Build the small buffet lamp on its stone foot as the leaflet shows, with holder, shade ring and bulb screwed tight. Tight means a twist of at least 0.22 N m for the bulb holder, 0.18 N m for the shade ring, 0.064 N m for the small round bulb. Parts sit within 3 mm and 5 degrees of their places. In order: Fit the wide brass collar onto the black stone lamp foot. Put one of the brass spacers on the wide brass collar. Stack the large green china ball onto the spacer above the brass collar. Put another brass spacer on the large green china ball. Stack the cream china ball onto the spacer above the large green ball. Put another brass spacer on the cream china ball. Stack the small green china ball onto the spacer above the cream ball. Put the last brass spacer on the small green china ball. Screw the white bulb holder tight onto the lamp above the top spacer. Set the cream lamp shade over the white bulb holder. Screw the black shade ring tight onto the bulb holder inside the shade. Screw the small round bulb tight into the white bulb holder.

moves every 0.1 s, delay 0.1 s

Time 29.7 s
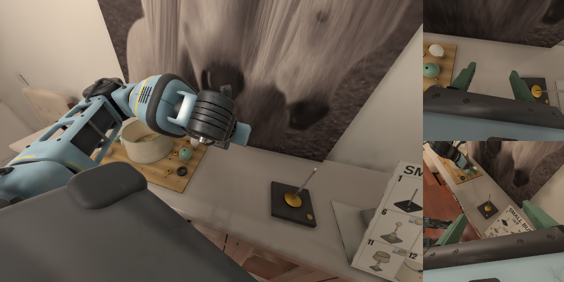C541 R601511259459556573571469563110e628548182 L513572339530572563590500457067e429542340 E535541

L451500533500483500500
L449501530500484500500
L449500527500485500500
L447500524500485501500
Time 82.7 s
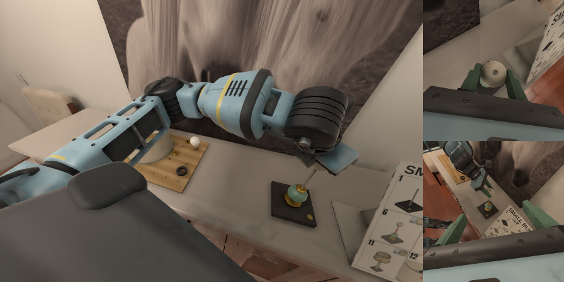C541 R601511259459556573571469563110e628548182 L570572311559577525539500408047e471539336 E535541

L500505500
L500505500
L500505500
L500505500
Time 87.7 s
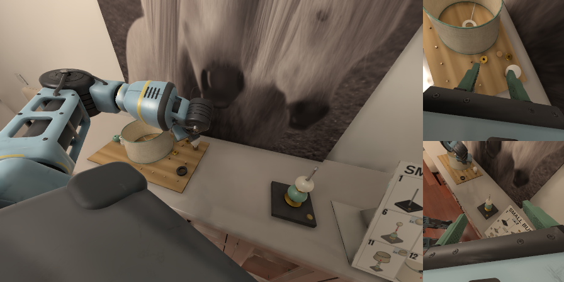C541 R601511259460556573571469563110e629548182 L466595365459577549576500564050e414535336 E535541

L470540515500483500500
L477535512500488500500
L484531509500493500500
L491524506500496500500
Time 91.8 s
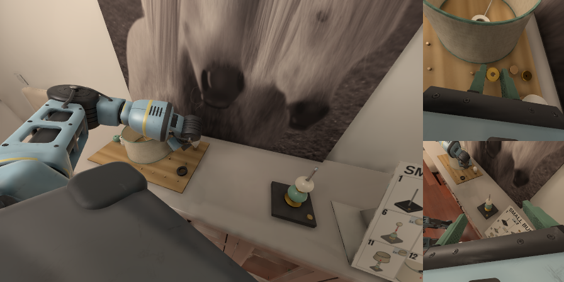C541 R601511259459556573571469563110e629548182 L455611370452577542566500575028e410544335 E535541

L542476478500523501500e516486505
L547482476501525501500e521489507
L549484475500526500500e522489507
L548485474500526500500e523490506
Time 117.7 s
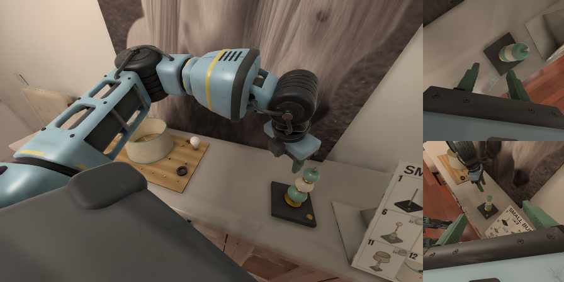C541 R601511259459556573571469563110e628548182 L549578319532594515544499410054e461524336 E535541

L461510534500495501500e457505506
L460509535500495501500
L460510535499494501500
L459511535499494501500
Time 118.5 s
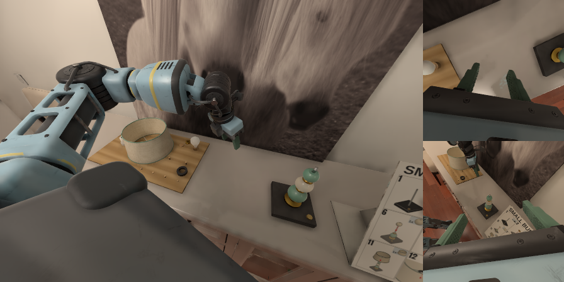C541 R601511259459556573571469563110e628548182 L513587349526595518559500419054e424532338 E535541

L460509535499494501500
L460510535500494501500
L460510534500494501500
L460509535500494501500
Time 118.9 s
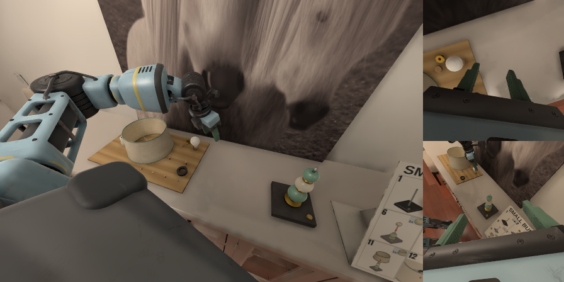C541 R601511259459556573571469563110e629548182 L496591364523595520566499425054e410536334 E535541

L460509535499495501500e479504490
L460510534499495501500
L461511534500494501500
L463515532500494501490
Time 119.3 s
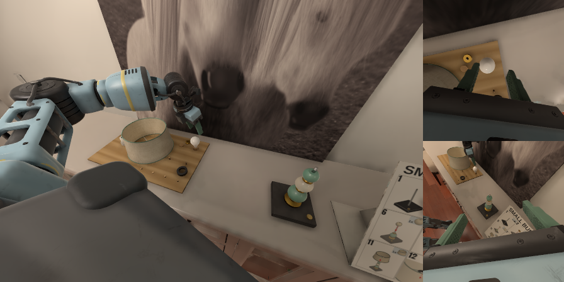C541 R601511259459556573571469563110e629548182 L478596379520596520572499430054e401539330 E535541

L470526526500496501500
L479538520500497500493
L490540513500498500500
L498535508
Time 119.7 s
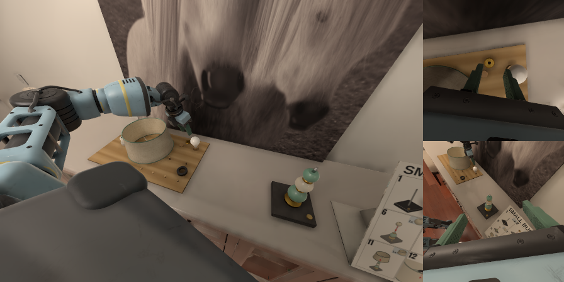C541 R601511259459556573571469563110e629548182 L467609389518596520576499435041e398543329 E535541

L502526505
L502518503
L501509502e503499502
hold
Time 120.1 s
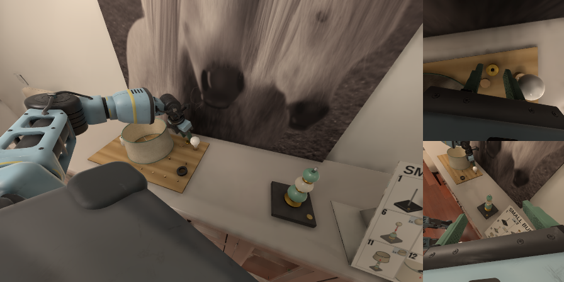C541 R601511259460556573571469563110e628548182 L467619391518596520576500435041e400547330 E535541

L501499500
hold
hold
L500503500
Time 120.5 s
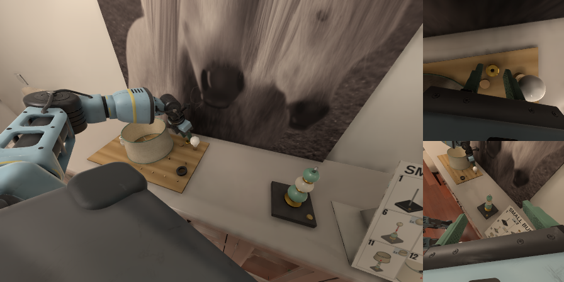C541 R601511259459556573571469563110e628548182 L467618391518596521576500435041e400546330 E535541

L500505500
L500506500
L500505500
L500505500
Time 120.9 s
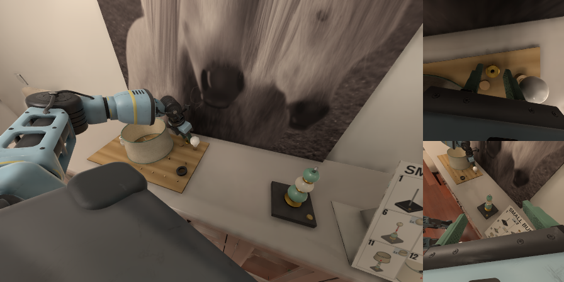C541 R601511259459556573571469563110e628548182 L467620391518596521576500435041e401546330 E535541

L500505500
L500506500
L500506500
L500506500
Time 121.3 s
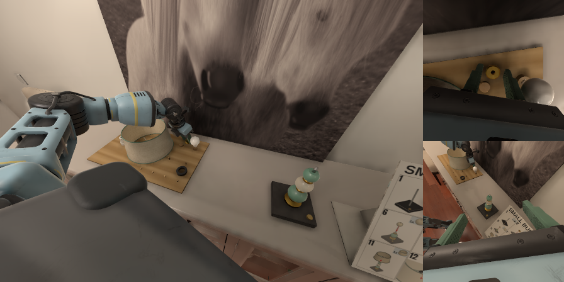C541 R601511259459556573571469563110e628548182 L467623391518596521576500435041e401547331 E535541

L500505500
L500505500
L500500500
hold
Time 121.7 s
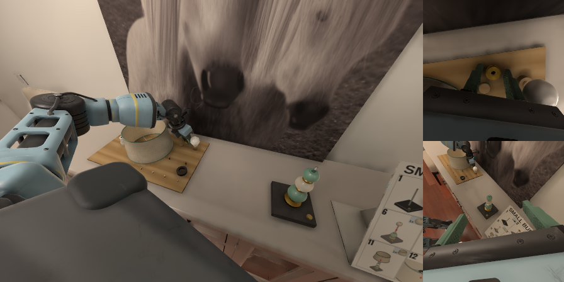C541 R601511259459556573571469563110e628548182 L467624391518596521576500435041e401547331 E535541

hold
hold
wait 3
L501499500500500500460
hold
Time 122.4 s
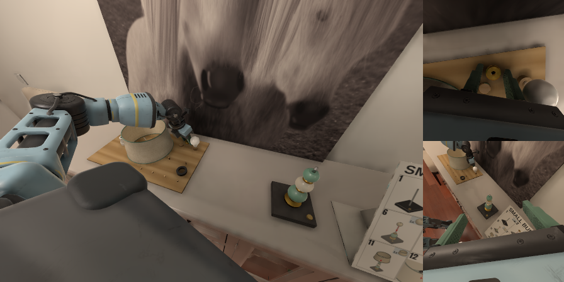C541 R601511259459556573571469563110e628548182 L467624391518596521576500435041e401547331 E535541

hold
hold
hold
hold
L500488500
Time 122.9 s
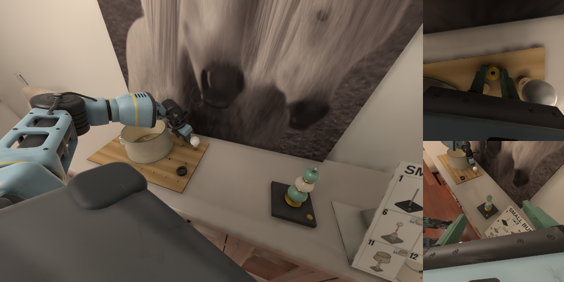C541 R601511259459556573571469563110e628548182 L467624391518596521576500435027e402547331 E535541

L500475499
L502461497
L507455493
L518459484500503500500
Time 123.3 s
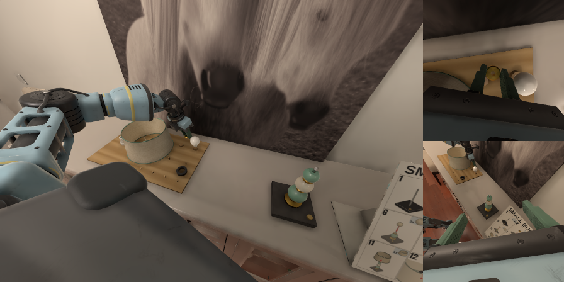C541 R601511259459556573571469563110e628548182 L468611390518596521576500435027e400545330 E535541

L529468475500505501500
L537478469500505501500e512489506
L540484466500505500500e517488508
L541487465500506500500
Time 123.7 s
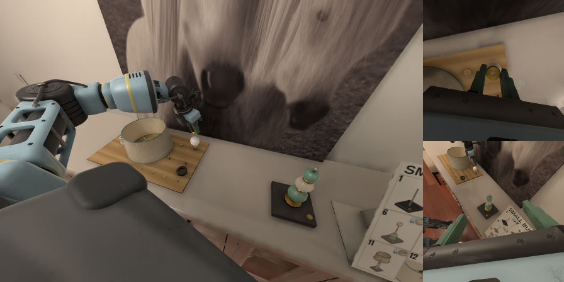C541 R601511259459556573571470563110e628548182 L481599379519596520572501430027e402541331 E535541

L540488466499506500500
L541488465499506500500
L541488465500506500500
L541488465500506500500e530489509
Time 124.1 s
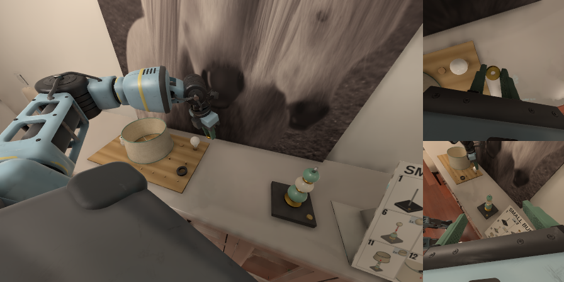C541 R601511259459556573571469563110e628548182 L499593364521596518565500424027e411537335 E535541

L541488465500506499500e533488508
L540488465500505499500e534487506
L540487466500505500500
L541486465500506500500
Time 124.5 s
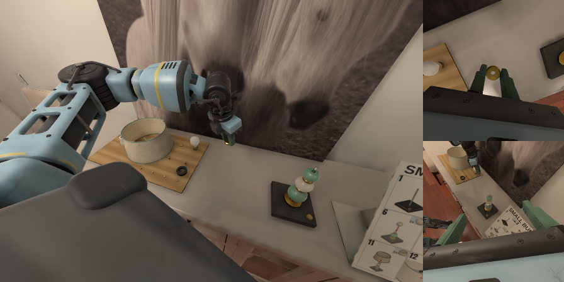C541 R601511259459556573571469563110e629548182 L517588349522596517559500419027e425532338 E535541

L541489465499506500500
L540487466500506500500
L540487466500506500500
L540486466500506500500e543486493
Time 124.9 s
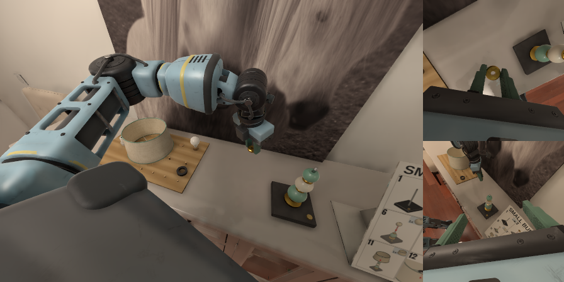C541 R601511259459556573571470563110e628548182 L535583334523596515551501414027e443528339 E535541

L540486466500505500500
L539485466500505500500
L539485466500506499500
L534487471500505499500
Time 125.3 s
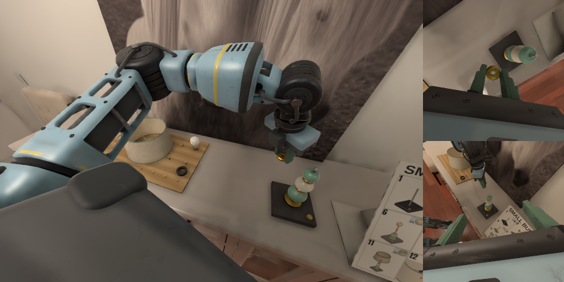C541 R601511259459556573571469563110e628548182 L552576319524596513544501410027e462523335 E535541

L528489476500504500500
L521491482500503500500
L513495489
L507498495500501499500
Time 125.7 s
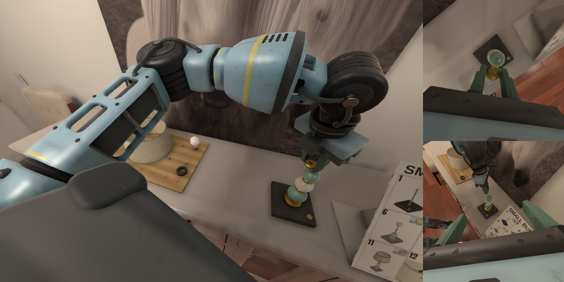C541 R601511259459556573571469563110e628548182 L563572309525596511539501408027e476520330 E535541

L502499498
hold
hold
L507501504
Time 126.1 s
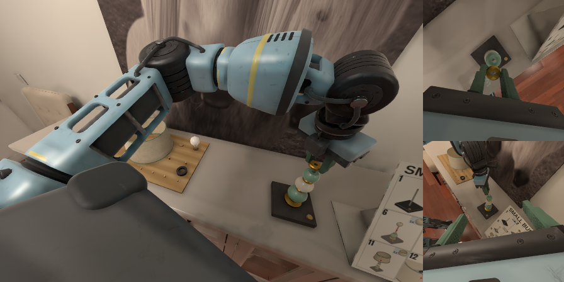C541 R601511259459556573571469563110e628548182 L564571308526596511538500408027e478520329 E535541

L513503506
L512505505
L508505504500500500500
L504503502
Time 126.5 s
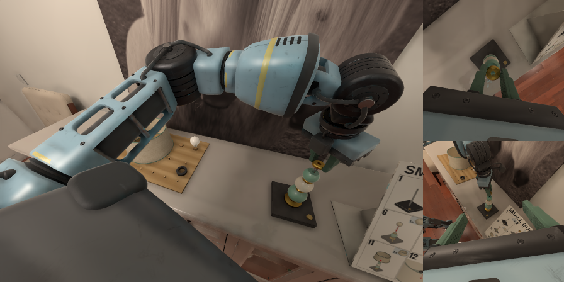C541 R601511259459556573571470563110e628548182 L568573310525596511538500408027e480521328 E535541

hold
hold
hold
L500501500
L500502500
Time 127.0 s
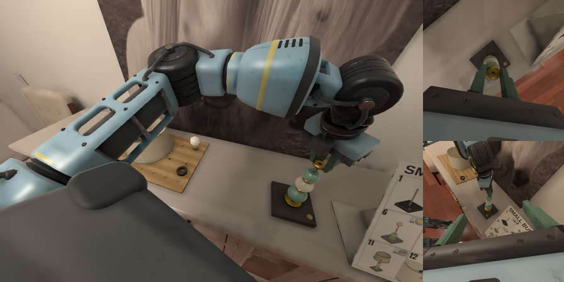C541 R601511259459556573571469563110e628548182 L569573311526596511538500408027e481522327 E535541

L500503500
L500504500
L500505500
L500505500
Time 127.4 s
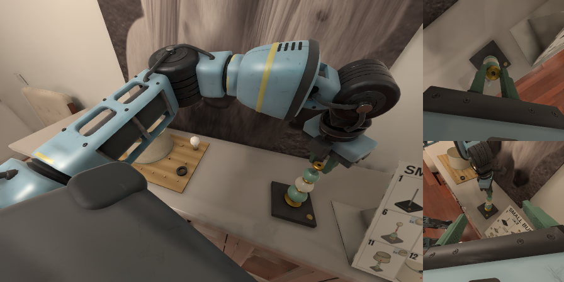C541 R601511259459556573571469563110e628548182 L569575311526596511538500408027e481522328 E535541

L500505500
L500505500
L500505500
L500505500
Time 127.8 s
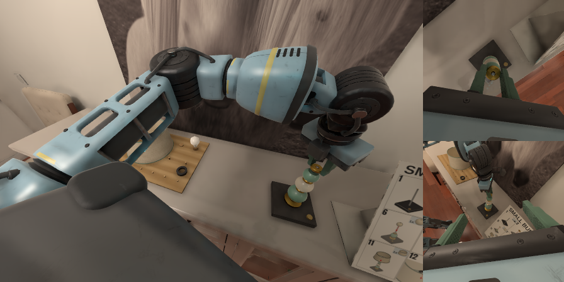C541 R601511259459556573571469563110e628548182 L569577311526596511538500408027e481524328 E535541

L500506500
hold
hold
L500505500
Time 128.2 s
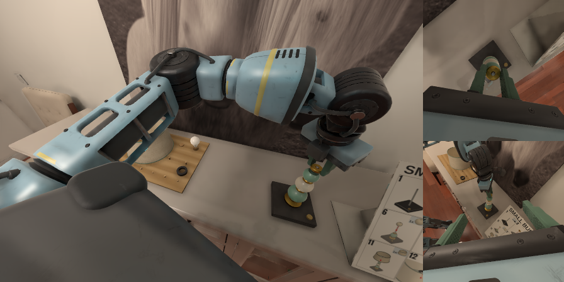C541 R601511259459556573571469563110e629548182 L569577311526596511539500408027e481524328 E535541

L500502500e500497499
L500500500
L499498500
hold
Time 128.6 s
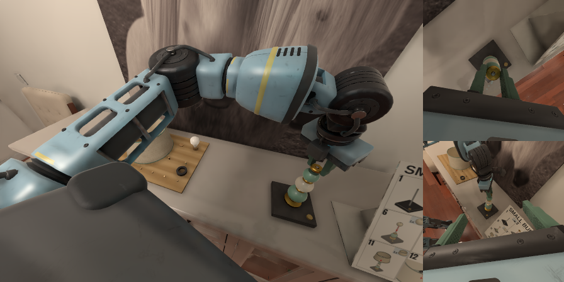C541 R601511259459556573571469563110e628548182 L569577311526596511538500408027e481523328 E535541

L500500501
L500503501
L500505500
L500506500
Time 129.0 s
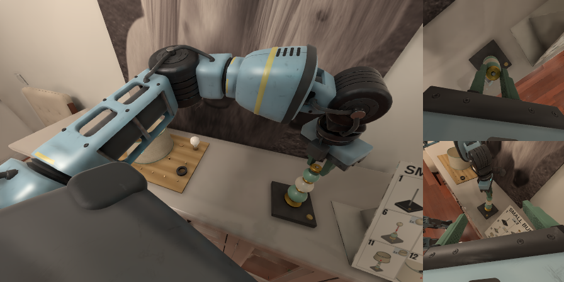C541 R601511259459556573571469563110e628548182 L569577311526596511538500408027e481523328 E535541

hold
L500507500
hold
hold
L500506500
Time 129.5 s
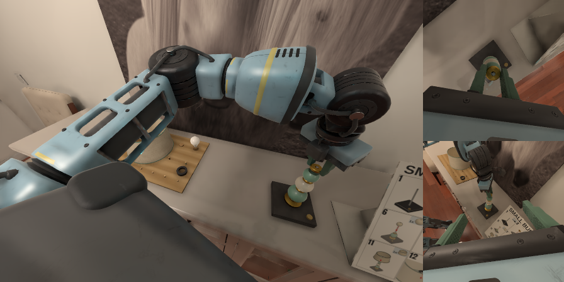C541 R601511259459556573571469563110e629548182 L569577311526596511539500408027e481523328 E535541

L500504500
L500501500
L500499500
hold
hold
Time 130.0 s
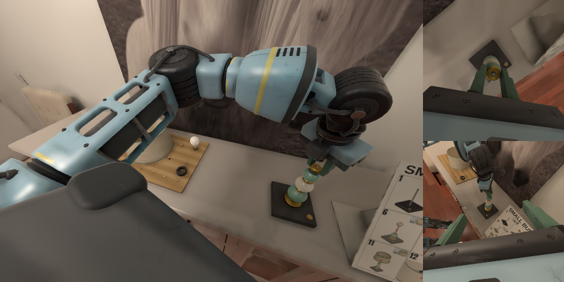C541 R601511259459556573571469563110e628548182 L569577311525596511538500408027e481523328 E535541

L500502500
L500504500
L500505500
L500506500
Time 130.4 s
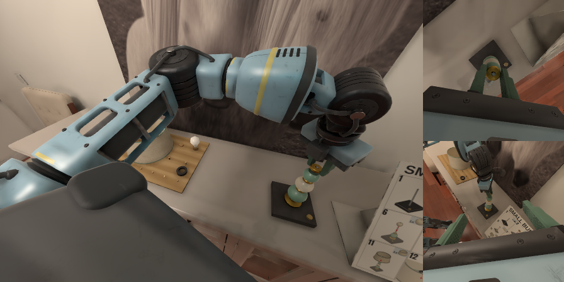C541 R601511259459556573571469563110e629548182 L569577311526596511538500408027e481523328 E535541

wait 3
L500503500
L500501500
L500499500
hold
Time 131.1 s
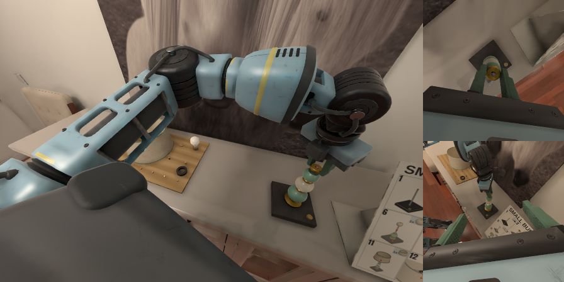C541 R601511259459556573571469563110e628548182 L569577311526596511538500408027e481523328 E535541

hold
L500502500
L500504500
L500505500
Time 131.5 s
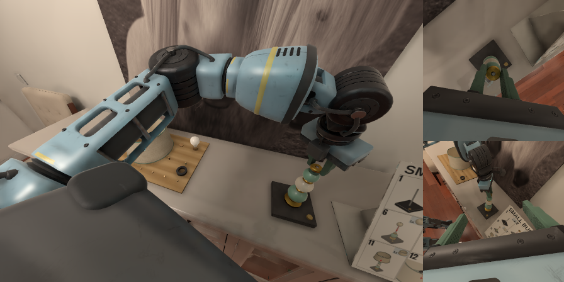C541 R601511259460556573571469563110e628548182 L569577311526596511538500408027e481523328 E535541

L500506500
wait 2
L500505500
L500503500
L500501500
L500499500
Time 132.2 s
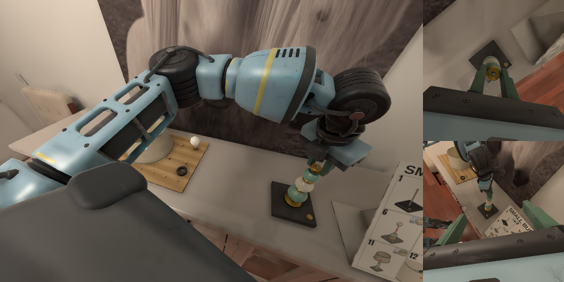C541 R601511259459556573571469563110e629548182 L569577311526596511538500408027e481523328 E535541

hold
L500500500
L500503500
L500504500
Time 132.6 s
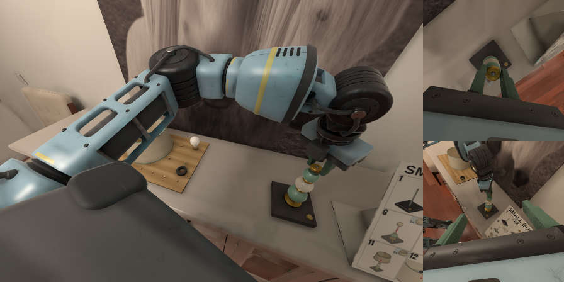C541 R601511259459556573571469563110e628548182 L569577311526596511538500408027e481523328 E535541

L500505500
L500506500
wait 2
L500505500
L500503500
L500500500
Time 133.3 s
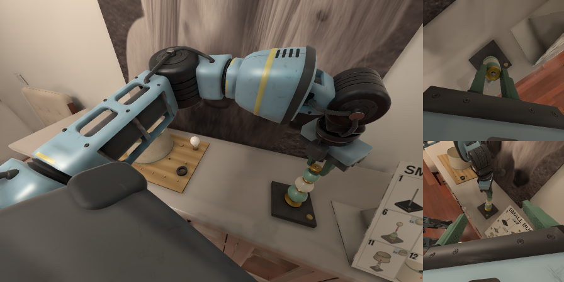C541 R601511259459556573571469563110e629548182 L569577311526596511538500408027e481523328 E535541

L500499500
hold
L500500500
L500503500
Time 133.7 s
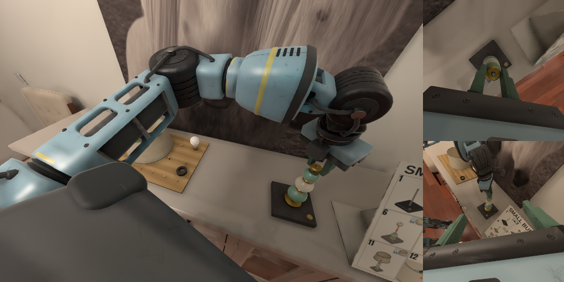C541 R601511259459556573571469563110e628548182 L569577311526596511538500408027e481523328 E535541

L500505500
L500505500
L500506500
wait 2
L500505500
L500503500
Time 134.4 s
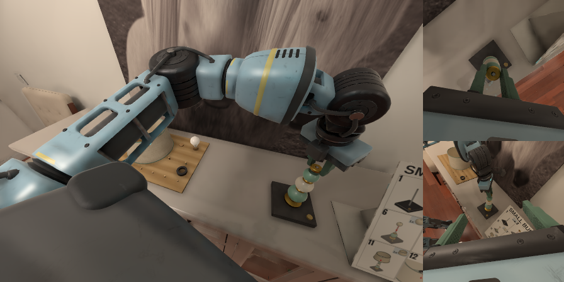C541 R601511259459556573571469563110e629548182 L569577311526596511538500408027e481523328 E535541

L500501500
L500499500
hold
hold
L500502500
